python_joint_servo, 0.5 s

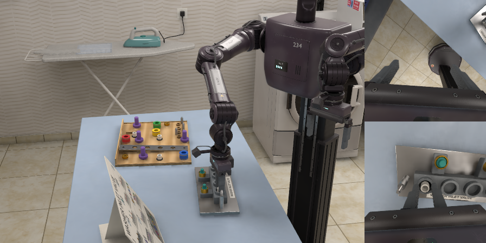R joints 84 -2 -112 57 -69 6 2, 531 24 934, 0 0 -100, -50 -87 0, 26. L joints -11 129 16 119 -69 33 135, 401 346 1196, 0 0 -100, 0 -100 0, 110. Torso joints 856. Base. Camera 1603 1032 1861, -60 -68 -42, -74 67 -2
right.servo_j([1.472, -0.041, -1.949, 1.002, -1.199, 0.111, 0.032])
right.gripper.move(0.026)
left.servo_j([-0.199, 2.257, 0.271, 2.084, -1.210, 0.577, 2.359])
left.gripper.move(0.110)
torso.move(0.856)
base.move(0.000, 0.000, 0.000)

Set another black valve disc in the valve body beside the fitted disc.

right.servo_j([1.520, 0.245, -1.927, 1.298, -1.202, 0.047, 0.021])
right.gripper.move(0.029)
left.servo_j([-0.198, 2.256, 0.271, 2.086, -1.211, 0.577, 2.360])
